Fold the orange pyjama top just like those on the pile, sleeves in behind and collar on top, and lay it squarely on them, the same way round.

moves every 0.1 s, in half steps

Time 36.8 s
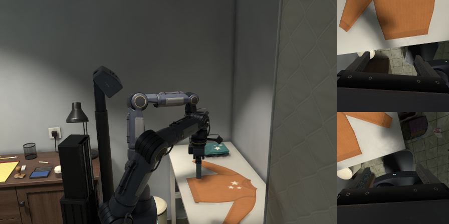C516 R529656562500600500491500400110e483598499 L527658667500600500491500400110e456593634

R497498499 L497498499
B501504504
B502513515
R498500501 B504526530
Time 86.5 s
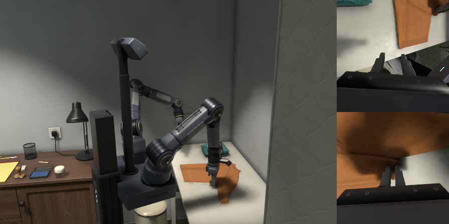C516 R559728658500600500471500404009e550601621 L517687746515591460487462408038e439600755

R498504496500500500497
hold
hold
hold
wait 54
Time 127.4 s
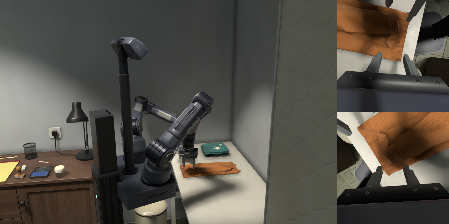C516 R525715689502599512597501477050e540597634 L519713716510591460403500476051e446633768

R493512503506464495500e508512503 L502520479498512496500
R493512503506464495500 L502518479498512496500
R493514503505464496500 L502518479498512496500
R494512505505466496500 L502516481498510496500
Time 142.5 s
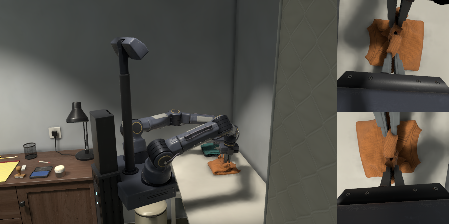C516 R585713698495598517599503512007e562623621 L583713718502590456401497488006e503650741

R518534501 L516534501
R513536500501500502500 L514536502
R509532500 L509532500
R504520500 L504520498
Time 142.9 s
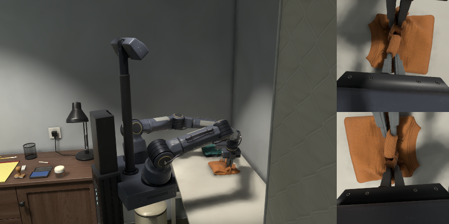C516 R588721699494598517599504513007e563630623 L586720719502590456401497488006e507654735

L500506500
R499498498 L497500499501500502500
L497498499
hold
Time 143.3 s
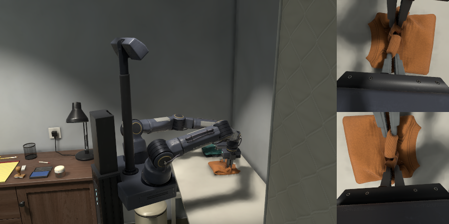C516 R588721699494598517599503513007e563630623 L586721719502590456401496488006e508655734

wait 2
R498498501
L496496500
hold
R497498499
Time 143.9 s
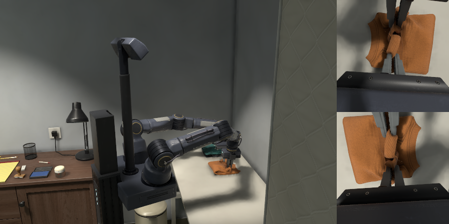C516 R588721699494598517599503513007e563630623 L586720719502590456401496488006e508655734

hold
hold
R504498500499500494508 L504500500501500493510
R509498500501500488523 L509500500501500488524
R512498501502500486500 L512498501502500486500
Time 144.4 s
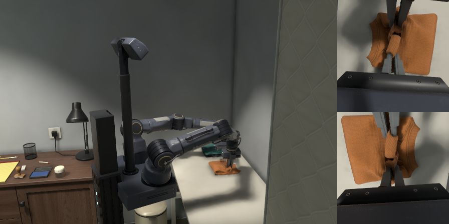C516 R589721699498599517599499513009e562629624 L587721719505590456401500488006e507655736

R512498501502500486531 L513496500502500486534
R514496502502500486500 L516496501501500484500
R518496501502500486512 L518494501501500484520
R521494502502500486500 L519494502502500486500
